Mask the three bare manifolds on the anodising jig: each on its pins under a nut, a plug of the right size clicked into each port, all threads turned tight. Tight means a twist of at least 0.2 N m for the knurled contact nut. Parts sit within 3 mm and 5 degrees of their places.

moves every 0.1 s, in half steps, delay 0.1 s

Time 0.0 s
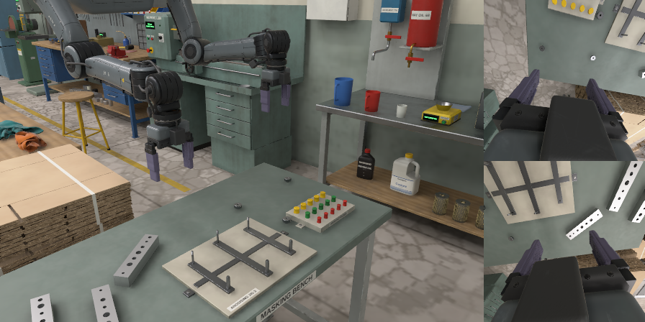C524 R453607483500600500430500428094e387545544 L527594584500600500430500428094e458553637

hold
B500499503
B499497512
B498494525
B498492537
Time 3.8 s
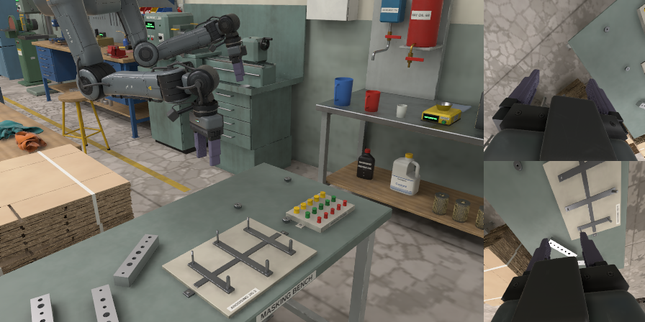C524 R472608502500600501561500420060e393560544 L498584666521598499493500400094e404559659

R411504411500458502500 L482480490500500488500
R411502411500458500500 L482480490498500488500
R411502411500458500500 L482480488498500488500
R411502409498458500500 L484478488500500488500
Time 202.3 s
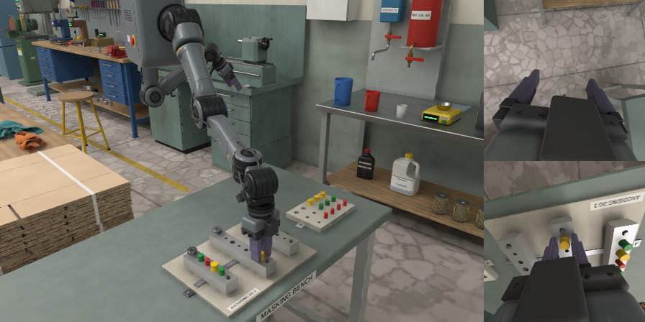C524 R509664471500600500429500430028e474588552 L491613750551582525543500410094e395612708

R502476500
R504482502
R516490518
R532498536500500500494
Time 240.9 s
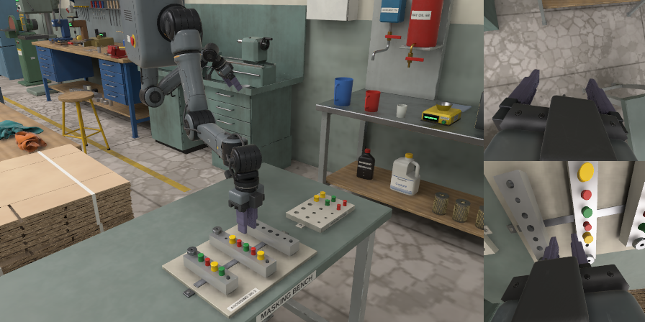C524 R503659499500600500429500430027e463607579 L491613750551582525543500410094e395612709

R607500569
R607500569
R609500569
R609500569
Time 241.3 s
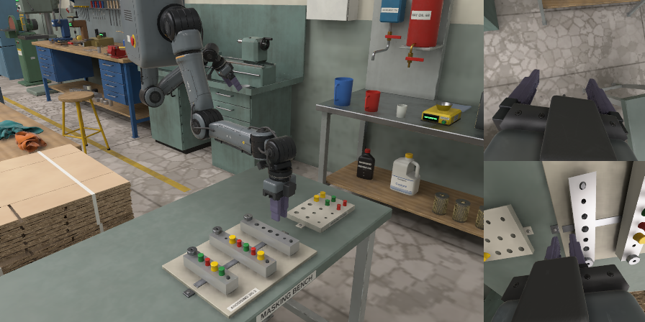C524 R528659514500600500428500430021e468607583 L491613750551582525543500410094e395612709

R607498569
R607498569
R607500569
R607500569
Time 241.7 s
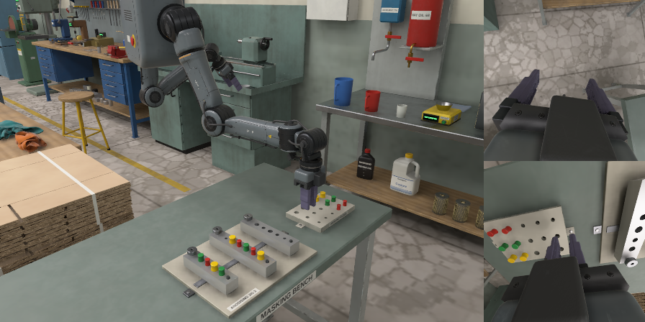C524 R552659530500600500428500430021e478604584 L491613750551582525543500410094e395612709

R605500567
R591506557
R572514545
R542526528
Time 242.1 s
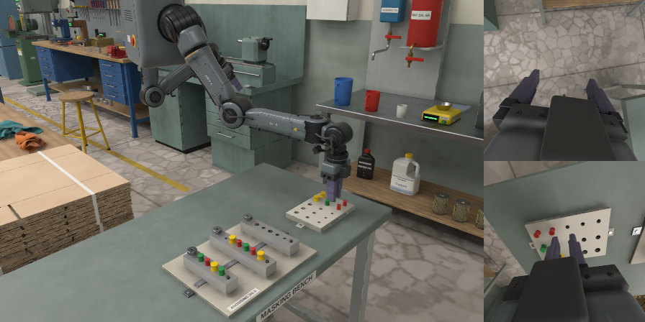C524 R574660544500600500429500430021e493598586 L491613750551582525543500410094e395612709

R520532514
R506528506
R502516502
hold
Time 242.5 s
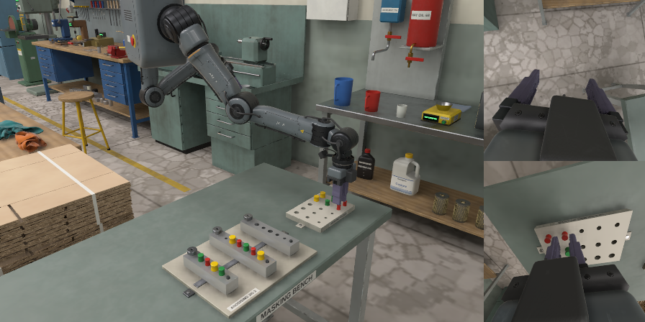C524 R578666547500600500429500430021e499594587 L491613750551582525543500410094e395612708

hold
hold
hold
R500518498
R500532498500498500500
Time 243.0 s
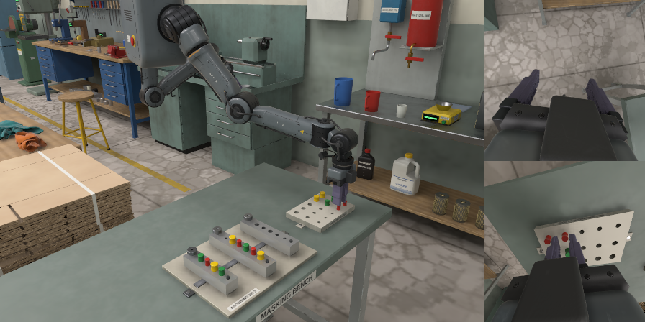C524 R578667546500600500429500430021e499594587 L491613750551582525543500410094e395612708

R500526498
R500514498
R500506500
hold
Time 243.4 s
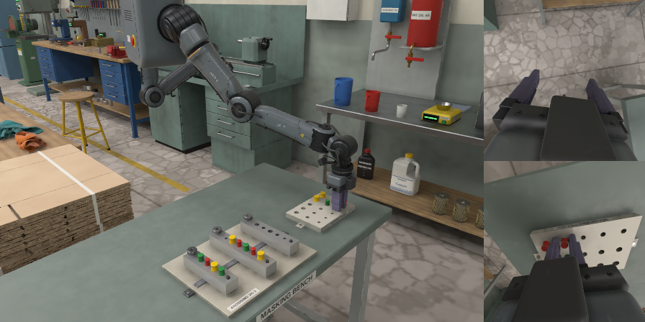C524 R578672546500600500429500429021e501592586 L491613750551582525543500410094e395612708

R500500500500500500479
R500500500
hold
hold
hold
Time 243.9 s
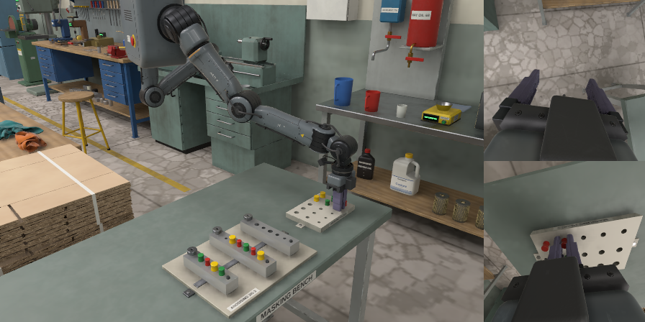C524 R578672546500600500429500429011e501592586 L491613750551582525543500410094e395612708

hold
R498482500
R494460496
R474448484
R448446471
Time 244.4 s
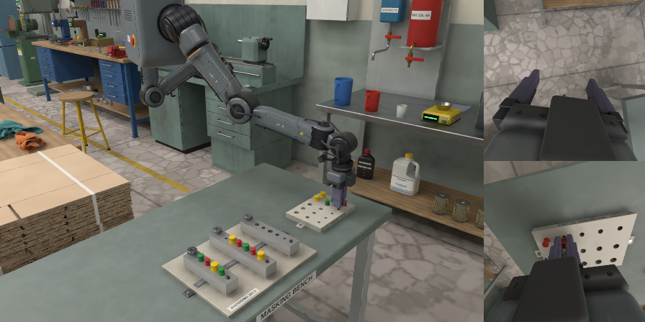C524 R577667546500600500429500429011e499594586 L491613750551582525543500410094e395612708

R416462457
R397484443
R387496437
R385500437
